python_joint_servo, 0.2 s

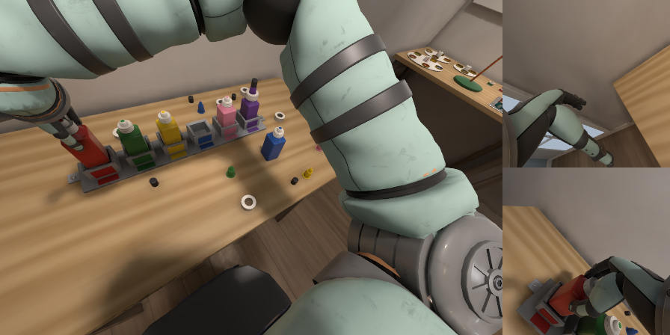R joints 132 31 -97 93 -126 82 -110, 563 73 110, 0 0 -100, 100 3 0, 36, tips 13 14 105, 17 62 106, 3 62 105. L joints 117 115 -61 120 132 -113 88, 442 388 284, 0 0 -100, -95 -30 0, 81, tips 13 10 103, 18 -89 104, 3 -90 105. Torso joints 118. Base. Camera 217 -45 405, 38 -42 -83, -53 -83 17
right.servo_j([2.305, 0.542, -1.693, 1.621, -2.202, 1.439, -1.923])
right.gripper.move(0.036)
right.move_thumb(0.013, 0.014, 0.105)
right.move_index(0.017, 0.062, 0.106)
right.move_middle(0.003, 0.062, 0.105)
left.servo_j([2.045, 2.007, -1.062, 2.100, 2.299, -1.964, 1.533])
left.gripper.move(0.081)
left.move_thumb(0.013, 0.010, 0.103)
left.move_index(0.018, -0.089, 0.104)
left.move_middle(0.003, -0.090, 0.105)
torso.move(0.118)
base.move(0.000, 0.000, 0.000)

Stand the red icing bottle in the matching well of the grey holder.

right.servo_j([2.271, 0.532, -1.692, 1.628, -2.240, 1.436, -1.903])
right.gripper.move(0.021)
right.move_thumb(0.013, 0.035, 0.100)
right.move_index(0.017, 0.050, 0.103)
right.move_middle(0.004, 0.054, 0.104)
left.servo_j([2.044, 2.008, -1.063, 2.101, 2.297, -1.962, 1.531])
